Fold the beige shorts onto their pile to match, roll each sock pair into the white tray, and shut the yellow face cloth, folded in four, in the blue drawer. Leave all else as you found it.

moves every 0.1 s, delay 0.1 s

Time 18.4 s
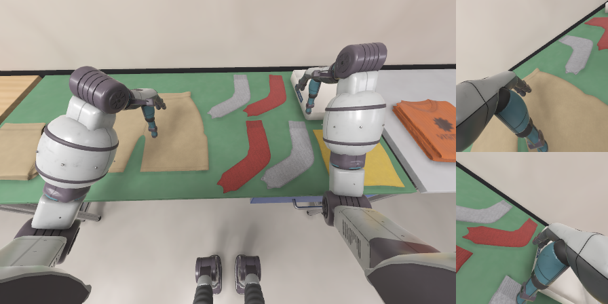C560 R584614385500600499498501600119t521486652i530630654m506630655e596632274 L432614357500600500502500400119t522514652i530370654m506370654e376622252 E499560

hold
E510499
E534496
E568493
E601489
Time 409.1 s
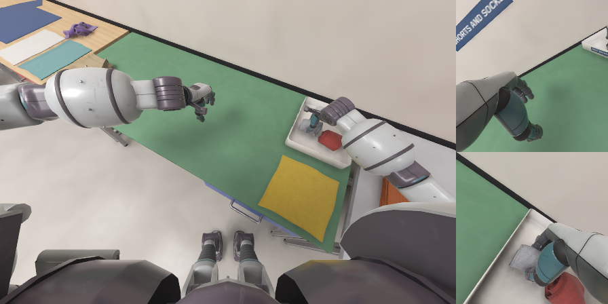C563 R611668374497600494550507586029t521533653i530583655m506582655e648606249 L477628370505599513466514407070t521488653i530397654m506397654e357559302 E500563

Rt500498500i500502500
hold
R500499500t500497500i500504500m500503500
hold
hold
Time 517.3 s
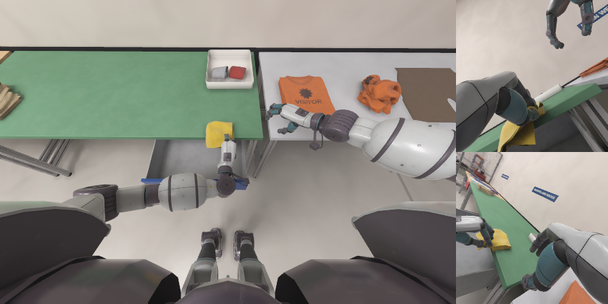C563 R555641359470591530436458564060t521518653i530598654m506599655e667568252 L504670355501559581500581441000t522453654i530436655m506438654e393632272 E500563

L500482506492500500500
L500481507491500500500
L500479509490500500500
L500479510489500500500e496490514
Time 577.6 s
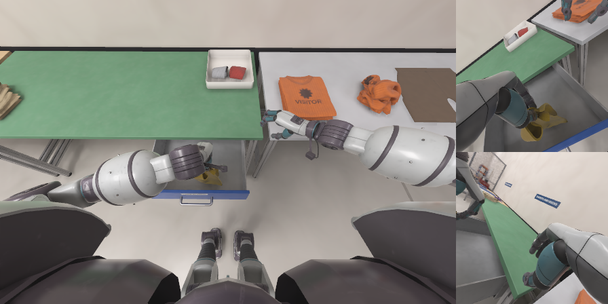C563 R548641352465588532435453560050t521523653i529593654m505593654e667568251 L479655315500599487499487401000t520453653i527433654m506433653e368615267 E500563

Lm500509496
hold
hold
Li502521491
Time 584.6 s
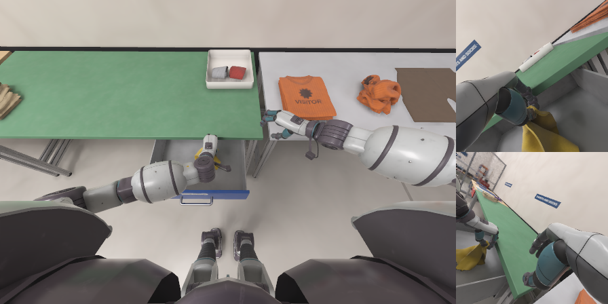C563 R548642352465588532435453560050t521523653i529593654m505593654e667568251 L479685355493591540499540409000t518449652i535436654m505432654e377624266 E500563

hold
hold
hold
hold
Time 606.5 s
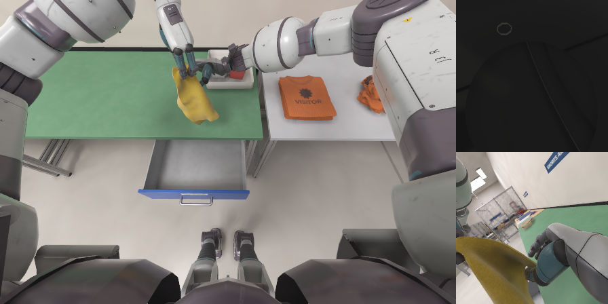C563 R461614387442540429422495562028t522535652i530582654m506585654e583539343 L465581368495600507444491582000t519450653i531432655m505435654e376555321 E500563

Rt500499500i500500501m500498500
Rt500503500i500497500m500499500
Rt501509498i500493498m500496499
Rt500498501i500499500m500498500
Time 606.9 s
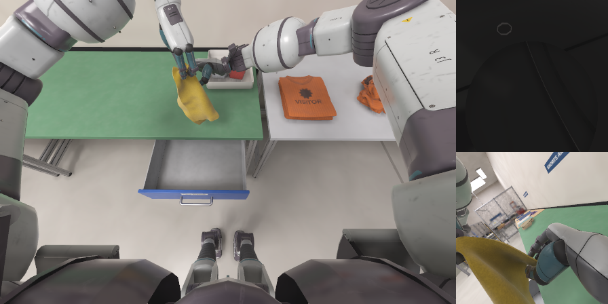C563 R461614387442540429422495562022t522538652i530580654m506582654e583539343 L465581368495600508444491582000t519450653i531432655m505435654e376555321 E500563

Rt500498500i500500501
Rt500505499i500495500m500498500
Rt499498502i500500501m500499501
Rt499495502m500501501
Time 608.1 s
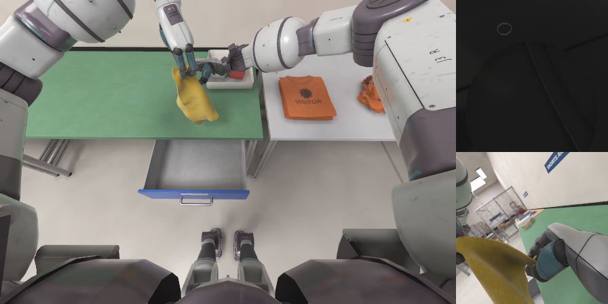C563 R461614387442540429422495562009t522544652i530571654m506575654e583539343 L465581368495600508444491582000t519450653i531432655m505435654e376555321 E500563

Ri500498501m500496501
Rt500503500i500496500m500495500
Rt500505500i500495500m500495500
Ri500494500m500494500
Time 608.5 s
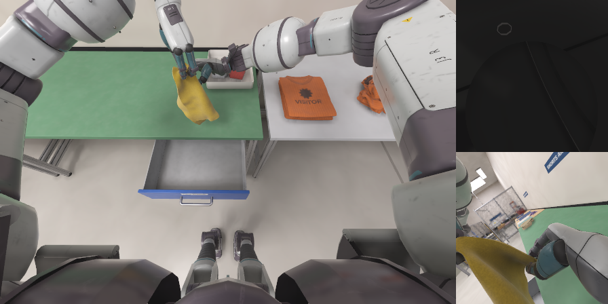C563 R461614387442540429422495562003t522546653i530568655m506571655e583539343 L465581368495600508444491582000t519450653i531432655m505435654e376555321 E500563

Rt500504500i500493500m500494500
Rt500502499i500496499m500494500
Rt500509498i500493498m500498499
Rt501523493i499486495m501494496
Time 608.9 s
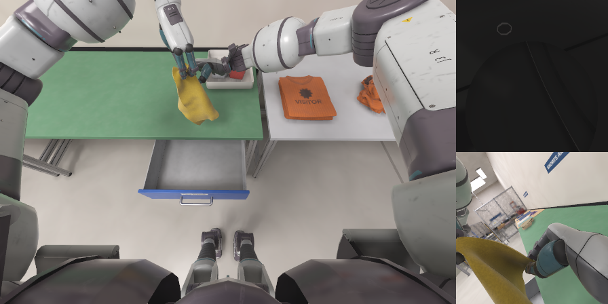C563 R461614387442540429422495562002t522543655i530565656m506565656e583539343 L465581368495600508444491582000t519450653i531432655m505435654e376555321 E500563

Rt503535487i498479491m501491494
Rt504542482i498473487m501488493
Ri496473488
Ri494474488
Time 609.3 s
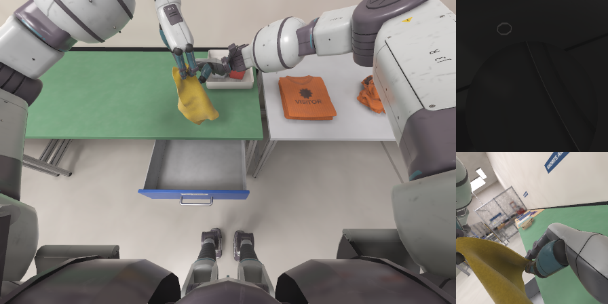C563 R461614387442540429422495562000t523545655i534565656m506565655e583539343 L465581368495600508444491582000t519450653i531432655m505435654e376555321 E500563

hold
hold
hold
hold
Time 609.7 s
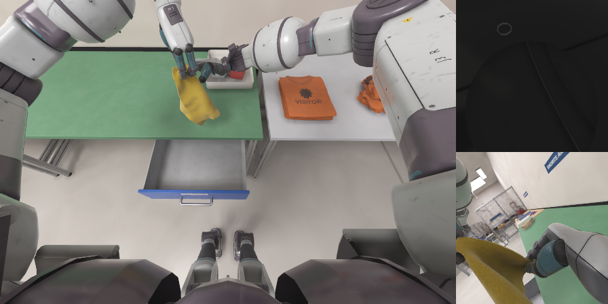C563 R461614387442540429422495562000t521545655i532565656m506564654e583539343 L465581368495600508444491582000t519450653i531432655m505435654e376555321 E500563

hold
hold
hold
hold
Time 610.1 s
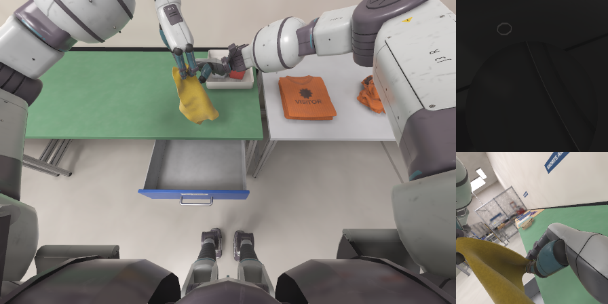C563 R461614387442540429422495562000t521545655i532565656m506564654e583539343 L465581368495600508444491582000t519450653i531432655m505435654e376555321 E500563

hold
R501499502502500499500 L501501500500499499500
R503498504505499498500 L503501500500497499500
R504498506507499498500 L504502500500495500500
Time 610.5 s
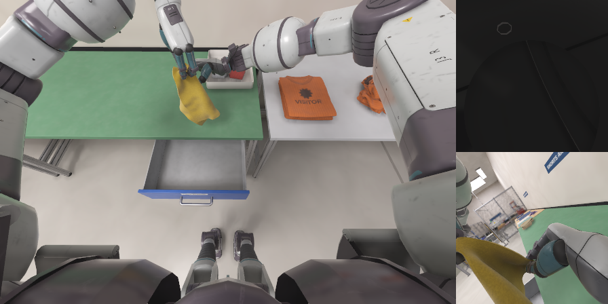C563 R461614388442541430422495562000t521545655i532565656m506564654e583539343 L465581368495600507443491582000t519450653i531432655m505435654e376555321 E500563

R504498506507498498500 L504502500500494500500
R504498507507498498500 L504503500499494499500
R504496507508498497500 L504503500499494499500
R505497507509498497500 L505504500500493499500
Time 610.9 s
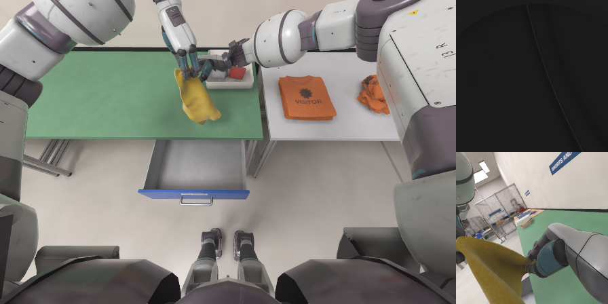C563 R462614390445550433420491559000t522545655i532565656m506564654e582536344 L467582368495600506437492577000t519450653i531433655m505435654e375556321 E500563

R506497507509498497500 L506504500500493499500
R507497508510498497500 L506504500500492499500
R507495509510498496500 L506504501500492500500
R507495509510498496500 L506504501500492500500
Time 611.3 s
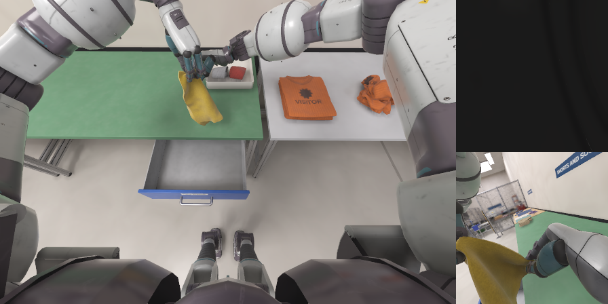C563 R465613394449561439418487556000t522545655i532565656m506564654e583532343 L469584368495600505429493570000t519449653i531433655m505434654e374557320 E500563

R506495508511497496500 L506505500499491499500e496500497
R507495508511497496500 L506505500500491499500
R507495508511497496500 L506505501500491499500
R508494509512497496500 L507505500500491499500
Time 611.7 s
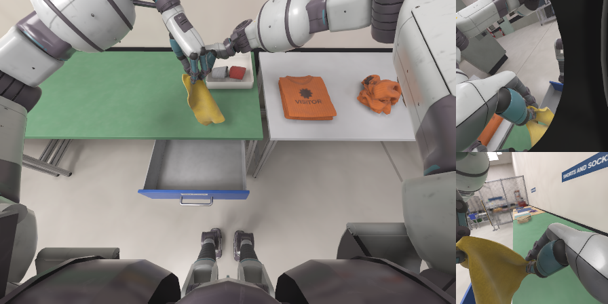C563 R468612397455572447415484551000t522545655i532565656m506564654e583526343 L472586368495600504421493560000t518449653i531433655m505434654e373558319 E500563

R508495508512497496500 L507506500499490499500
R508494507512498496500 L508506500500490499500
R508494507512497496500 L507507501500491499500
R508494508511495495500 L507506500500492499500
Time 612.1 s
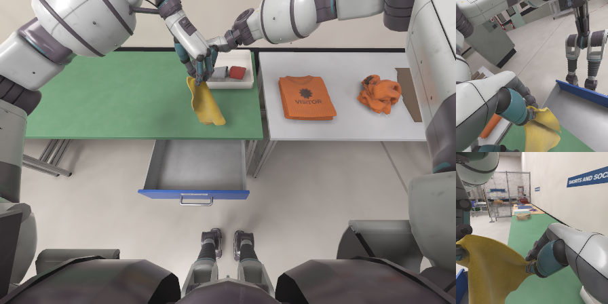C563 R472610401461582459413481545000t521545655i532565656m506564654e585520342 L475588368495600503413494549000t518449653i531433655m505434654e372559317 E500563

R508494508510494495500 L507507500500492498500
R507494508509494494500 L507507500500491498500
R507494508508493494500 L507507501500491499500
R507493507508493494500e496492499 L507507501500492499500
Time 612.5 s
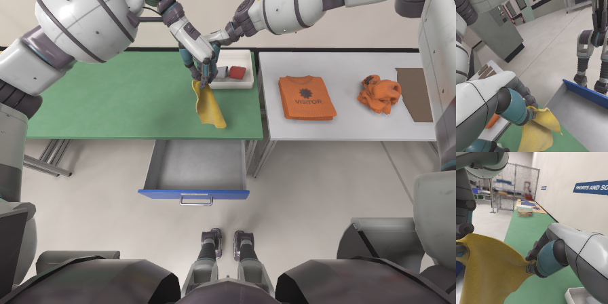C563 R476608405470590469408481535000t521545655i532565656m506564654e584515341 L478591368496600502407496538000t518449653i531433655m505434654e371561316 E500563

R509494507508493494500e498493499 L507508500500492499500
R509494507508493494500 L508508500500492499500
R508493506508493494500 L507507500500492499500
R507492506508494494500e499491498 L506506500500492499500
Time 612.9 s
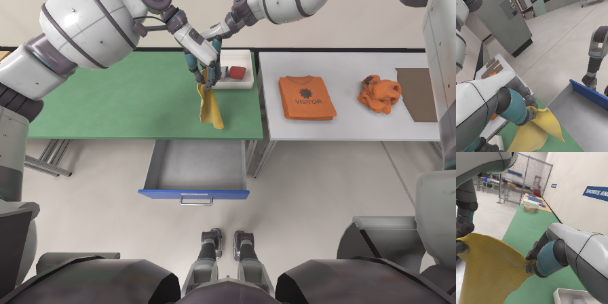C563 R479605409480595477404485523000t522545655i532565656m506564654e582511341 L481594368497600501404497526000t518449653i531433655m505434654e371563315 E500563

R507493505507494495500e502496498 L506507500500492498500
R508494505507494495500e501495499 L506508500500493498500
R508493505507495495500 L506507500500493499500
R507494505506495495500 L506506501500494499500e498499498
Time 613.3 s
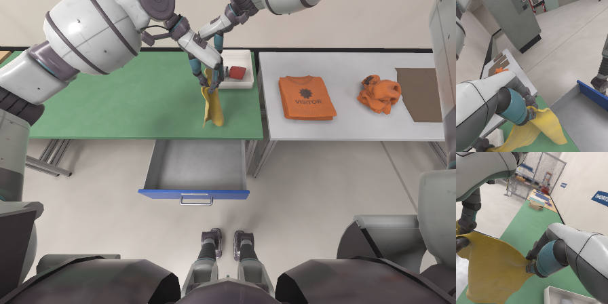C563 R483603411489598487401491513000t521545655i532565656m506564654e582508340 L484597368499600500401499516000t518449653i531433655m505434654e370565314 E500563

R506493504506495496500 L506505501500494499500e498499498
R505494503505495496500 L505505501501494499500
R506496503505496496500 L505507499500495500500
R505496503505496496500 L504505500500496500500
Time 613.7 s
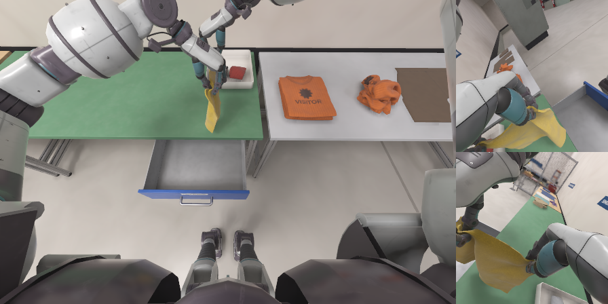C563 R486600413496600495400496506000t521545655i532565656m506564654e581504340 L486600369500600500400500507000t518449652i531433655m505433654e369565313 E500563

R505495503504497497500e502497499 L503504500500496499500
R503498501502498498500 L502503500500497499500
hold
hold
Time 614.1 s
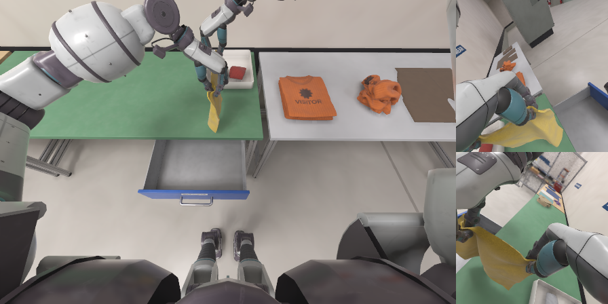C563 R488599414500600500400500501000t521545655i532565656m506564654e582502339 L488602369500600500400500501000t517449652i531433655m505433654e369566312 E500563

hold
hold
hold
hold
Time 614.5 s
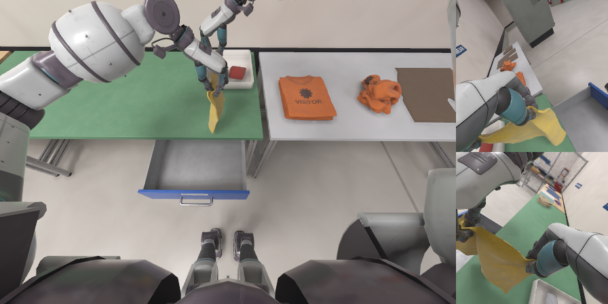C563 R488599414500600500400500501000t521545655i532565656m506564654e581502339 L488601369500600500400500501000t517449652i531433655m505433654e369566312 E500563

hold
hold
hold
hold
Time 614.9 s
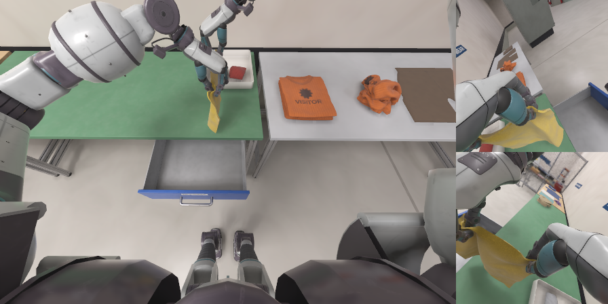C563 R488599415500600500400500501000t521545655i532565656m506564654e581502339 L488601369500600500400500501000t517449652i531433655m505433654e369566312 E500563

hold
hold
hold
hold
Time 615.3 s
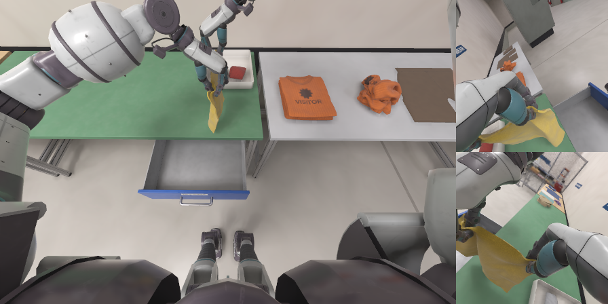C563 R488599415500600500400500501000t521545655i532565656m506564654e581502339 L488601369500600500400500501000t517449652i531433655m505433654e369566312 E500563

hold
hold
hold
hold
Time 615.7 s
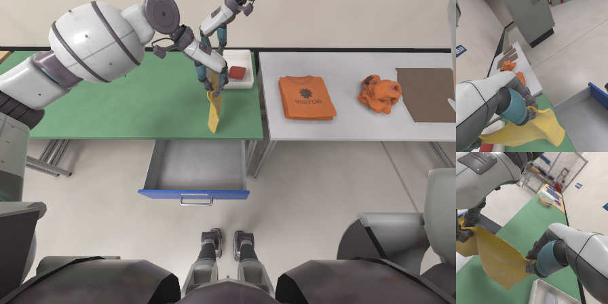C563 R488599415500600500400500501000t521545655i532565656m506564654e581502339 L488601369500600500400500501000t517449652i531433655m505433654e369566312 E500563

hold
hold
hold
hold
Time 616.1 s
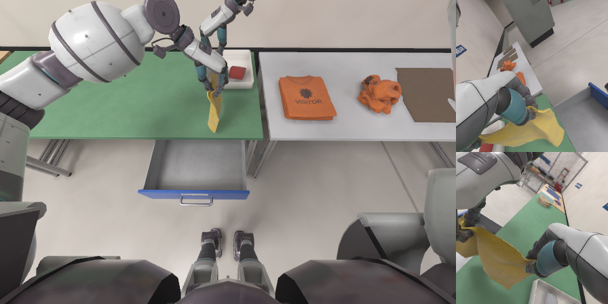C563 R488599415500600500400500501000t521545655i532565656m506564654e581502339 L488601369500600500400500501000t517449652i531433655m505433654e369566312 E500563

hold
hold
hold
hold
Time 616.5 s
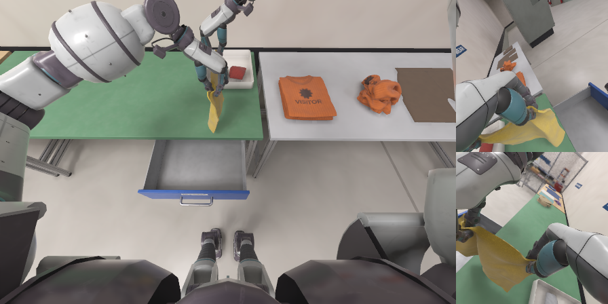C563 R488599415500600500400500501000t521545655i532565656m506564654e581502339 L488601369500600500400500501000t517449652i531433655m505433654e369566312 E500563

hold
hold
hold
hold
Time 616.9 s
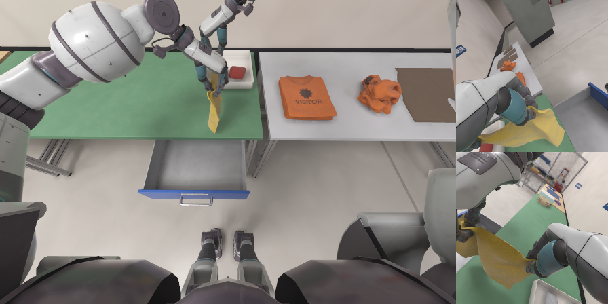C563 R488599415500600500400500501000t521545655i532565656m506564654e581502339 L488601369500600500400500501000t517449652i531433655m505433654e369566312 E500563

hold
hold
hold
hold
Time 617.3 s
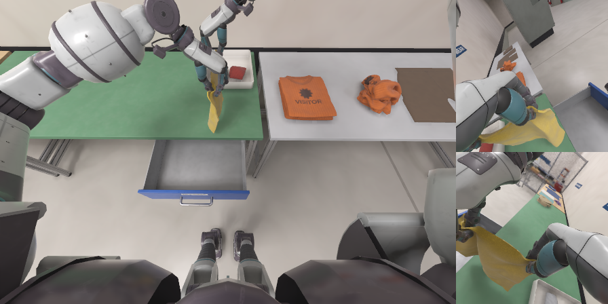C563 R488599415500600500400500501000t521545655i532565656m506564654e581502339 L488601369500600500400500501000t517449652i531433655m505433654e369566312 E500563

hold
hold
hold
hold
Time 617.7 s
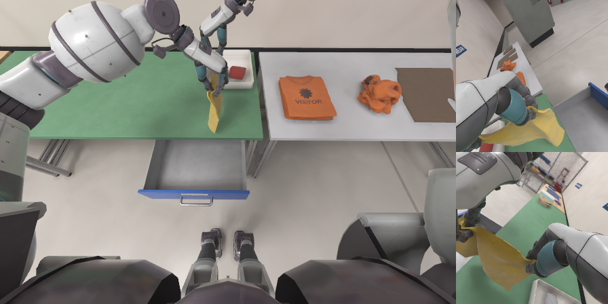C563 R488599415500600500400500501000t521545655i532565656m506564654e581502339 L488601369500600500400500501000t517449652i531433655m505433654e369566312 E500563

hold
hold
hold
hold
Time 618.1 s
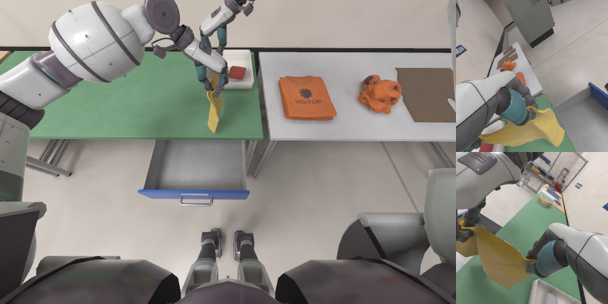C563 R488599415500600500400500501000t521545655i532565656m506564654e581502339 L488601369500600500400500501000t517449652i531433655m505433654e369566312 E500563

hold
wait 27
R500501500 L500501500
R499506501 L500506498
R498512503 L499511496
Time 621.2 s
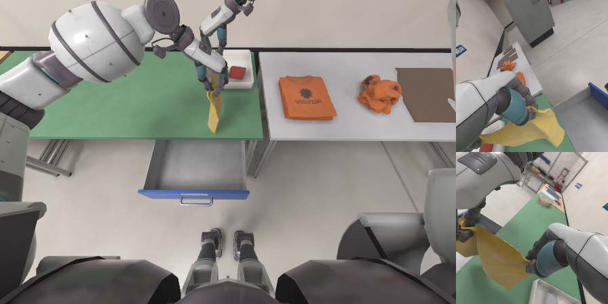C563 R488599415500600500400500501000t521545655i532565656m506564654e581502339 L488602369500600500400500501000t517449652i531433655m505433654e369566312 E500563

R498515504 L498515495
R497515505 L497514496
R496514504 L496513497
R496514503 L495513497
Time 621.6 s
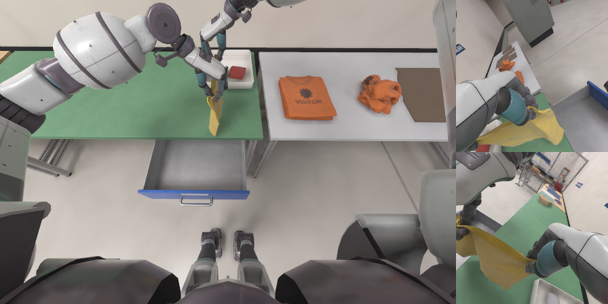C563 R487604416500600500400500501000t521545655i532565656m506564654e580506340 L487607367500600500400500501000t517449652i531433655m505433654e368569310 E500563

R495512502500500499500 L494513497500500499500
R493510502500500498500 L492511498500500498500
R490508501501500497500 L490509499500500497500
R488508501501500497500e487505503 L488508499500500497500
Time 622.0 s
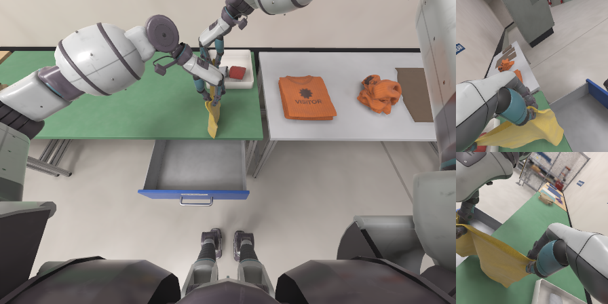C563 R485609416501600499400501501000t521545655i532565656m506564654e576510342 L484612367501600500400501501000t517449652i531433655m505433654e366571307 E500563

R487507501501500496500e488509504 L486507498500500496500
R486507501500500496500e488512504 L485507498500500496500
R484507501500500496500e487512504 L485508498500500497500
R484505502501500497500e488512504 L484505500500500497500
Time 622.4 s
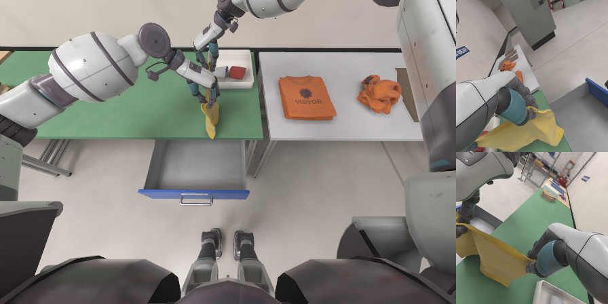C563 R480613417506600499400506501000t521545655i532565656m506564654e571513344 L479615367507600500400507501000t517449652i531433655m505433654e362573302 E500563

R482504502501500497500e487512503 L483504500500500497500
R482503502501500497500e486512503 L481504499500500497500
R480504501501500497500e484512503 L480505498500500497500
R480504501501500497500e481509503 L479506499500500497500
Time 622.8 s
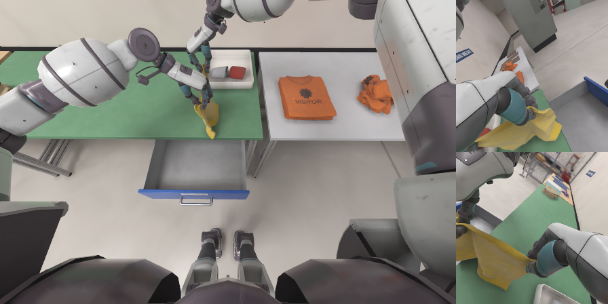C563 R473615417511599499401511501000t521545655i532565656m506564654e566518345 L472617367511599500401511501000t517449652i531433655m505433654e357573297 E500563

R478506501e478507503 L478507499
R478508502500500499500 L477509499500500499500
R477511502 L477511499
R477511502 L477511499
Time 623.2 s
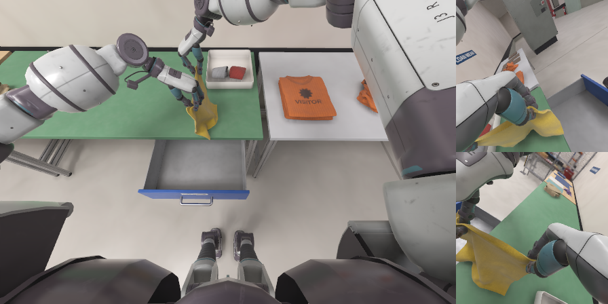C563 R464618417513599499401513501000t521545655i532565656m506564654e557522346 L464620367514599501401514501000t517449652i531433655m505433654e353573290 E500563

R477513502 L476513499
R477514501 L477515499e492497488
R478515501 L477516499
R479516502e480518499 L478516499
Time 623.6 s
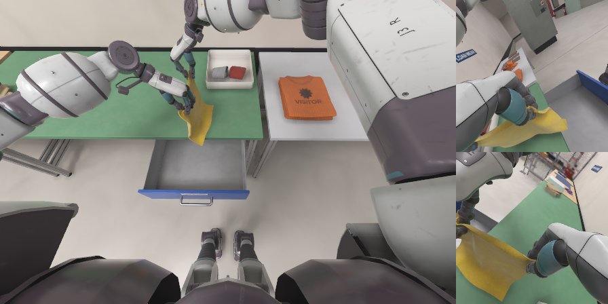C563 R454623417513599499401513501000t521545655i532565656m506564654e547528347 L454625367514599501401514501000t517449652i531433655m505433654e350573285 E500563

R480518502e482524499 L480518499
R481518502e484527499 L481518500
R484516502e486525498 L483517500
R487515502e489524497 L486515499
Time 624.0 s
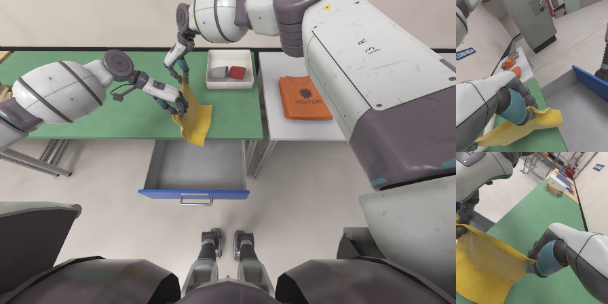C563 R446630417513599499401513501000t521545655i532565656m506564654e540537346 L446632367514599501401514501000t517449652i531433655m505433654e347573281 E500563

R490513501501500502500e495521498 L490513499500500502500
R493512501501500504500e500519498 L492512499500500504500
R495511502501500504500e503518499 L494511499500500505500
R496510502501500504500e503517499 L495510499500500505500
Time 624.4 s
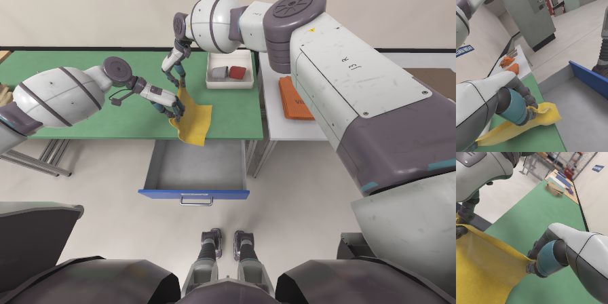C563 R441636417511599499401511501000t521545655i532565656m506564654e537546345 L441638367511599500401511501000t517449652i531433655m505433654e347574280 E500563

R496510501501500504500e504517499 L496510498499500504500
R497507502501500504500e505514498 L496507499500500504500
R498506502501500504500e504514498 L497506499500501504500
R499507501500500504500e505514498 L499507498500501504500
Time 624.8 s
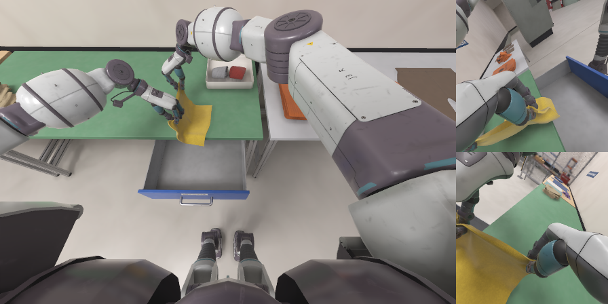C563 R439639417505600500400505501000t521545655i532565656m506564654e538552345 L438642367505600500400505500000t517449652i531433655m505433654e347573280 E500563

R500505502500500504500e505512499 L500505499500500503500
R501504502e505511499 L500504499500500503500
R501502502501500502500e504507499 L500502499
Re502503499
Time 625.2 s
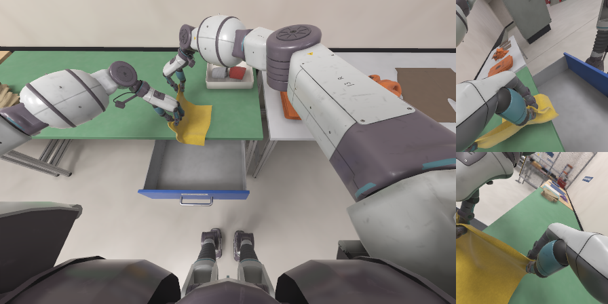C563 R438642417501600499400501501000t521545655i532565656m506564654e540558344 L438644367501600500400501501000t517449652i531433655m505433654e348574281 E500563

L500500499
hold
hold
hold
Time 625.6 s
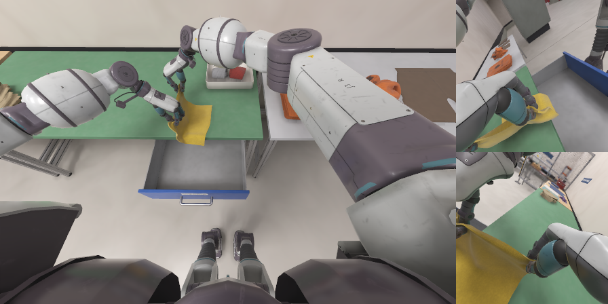C563 R438642417500600500400500501000t521545655i532565656m506564654e540559344 L438645367500600500400500501000t517449652i531433655m505433654e348574282 E500563

hold
R500499502
R499498505 L498499502
R497498508e489505498 L496498506
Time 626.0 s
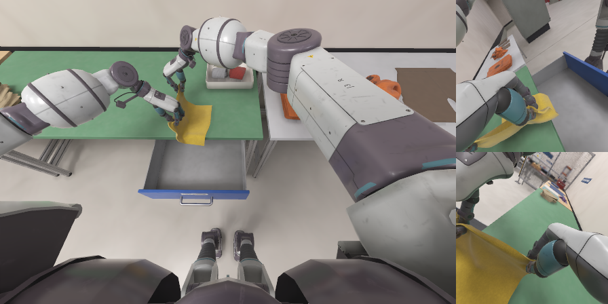C563 R438642417500600500400500501000t521545655i532565656m506564654e540559344 L437645367500600500400500501000t517449652i531433655m505433654e348574282 E500563

R495498510e485507497 L495498509
R494499510e481507496 L494498510
R494498511 L493498510
R495498510 L493497510
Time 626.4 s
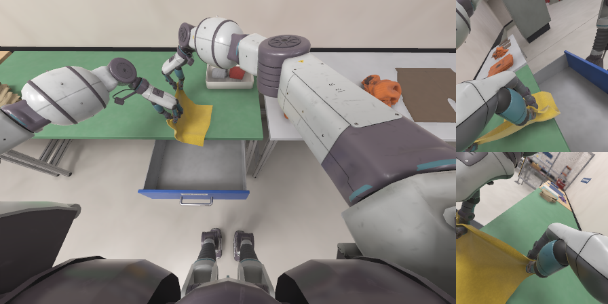C563 R436642421499600500400499501000t521545655i532565656m506564654e534561342 L435644371500600500400500501000t517449652i531433655m505433654e349574283 E500563

R495499508500500501500 L494498508500500502500
R495499507500500502500 L495498508
R496498507501500503500 L495499507500500503500
R496499506 L495499506500500503500
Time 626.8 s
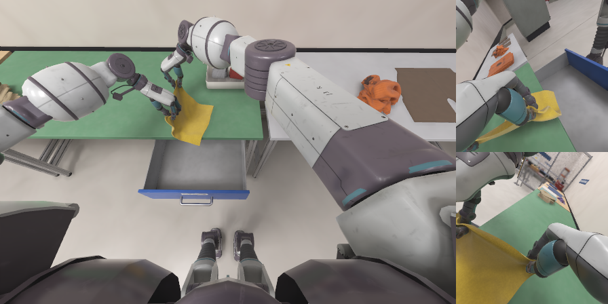C563 R434641424497600499400497501000t521545655i532565656m506564654e526562341 L433643375498600500400498501000t517449652i531433655m505433654e350574285 E500563

R497500504501500502500 L496499504
R498500502 L497499503501500502500
R501501501500500502500 L500501501501500503500
R504502500500500504500 L504501500500500504500
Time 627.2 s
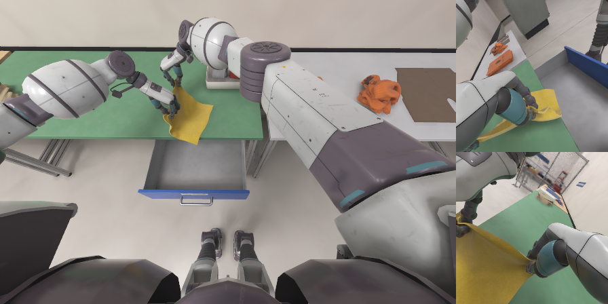C563 R432641425495600500400495501000t521546655i532565656m506564654e523563340 L431643377495600500400495501000t517449652i531433655m505433654e351573286 E500563

R508504500500500505500 L506502499500500505500
R510504500500500506500 L507503499500500506500
R510503499500500507500 L508504498500500507500
R510505498500500507500 L508504498500500508500
